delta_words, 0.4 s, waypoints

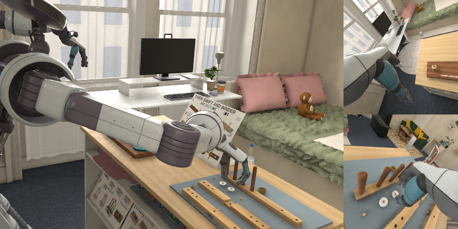R 300 684 1385, 0 100 0, 92 0 -40, 37, tips 21 29 153, 34 86 154, 9 87 154. L -501 373 2027, 0 100 0, -38 0 -93, 119, tips 21 14 152, 30 -130 154, 6 -130 154. Base. Camera 755, 2 29 96, 100 -7 0

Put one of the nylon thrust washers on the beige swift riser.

R left 1 down 47 near 1 tipaway 0 close 1t500500500m500499500 L down 1 tipaway 0 B500500500
